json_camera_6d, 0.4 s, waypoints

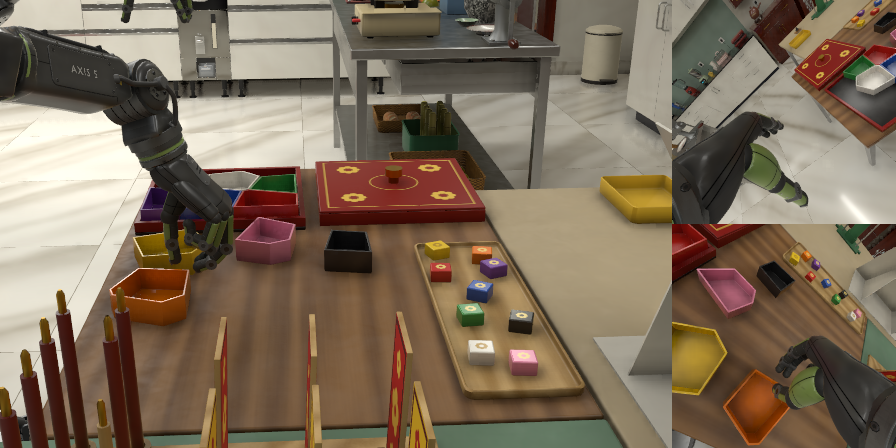R -188 42 1054, -27 90 34, 96 22 17, 15, tips 15 32 124, 23 62 125, 7 62 125, -10 40 66, -21 39 60. L -355 -407 1629, 1 93 37, -100 -1 4, 96, tips 15 12 123, 21 -106 124, 4 -106 125, -13 -107 122, -28 -104 102. Base. Camera 495, -1 -93 -37
{"right": {"position": [-0.188, 0.042, 1.054], "rotation": [-0.079, -0.369, 0.926, 0.959, 0.224, 0.172], "gripper": 0.015, "thumb": [0.015, 0.032, 0.124], "index": [0.023, 0.062, 0.125], "middle": [0.007, 0.062, 0.125], "ring": [-0.010, 0.040, 0.066], "little": [-0.021, 0.039, 0.060]}, "left": {"position": [-0.355, -0.407, 1.629], "rotation": [-0.044, 0.374, -0.926, -0.999, -0.005, 0.045], "gripper": 0.096, "thumb": [0.015, 0.012, 0.123], "index": [0.021, -0.106, 0.124], "middle": [0.004, -0.106, 0.125], "ring": [-0.013, -0.107, 0.122], "little": [-0.028, -0.104, 0.102]}, "base": [0.000, 0.000, 0.000]}

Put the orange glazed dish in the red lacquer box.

{"right": {"position": [-0.191, 0.079, 1.068], "rotation": [-0.080, -0.369, 0.926, 0.959, 0.224, 0.172], "gripper": 0.015, "thumb": [0.015, 0.031, 0.124], "index": [0.023, 0.063, 0.125], "middle": [0.007, 0.063, 0.125], "ring": [-0.010, 0.040, 0.066], "little": [-0.021, 0.039, 0.059]}, "left": {"position": [-0.355, -0.407, 1.629], "rotation": [-0.044, 0.373, -0.927, -0.999, -0.005, 0.045], "gripper": 0.096, "thumb": [0.015, 0.012, 0.123], "index": [0.021, -0.106, 0.124], "middle": [0.004, -0.106, 0.125], "ring": [-0.013, -0.107, 0.122], "little": [-0.028, -0.104, 0.102]}, "base": [0.000, 0.000, 0.000]}
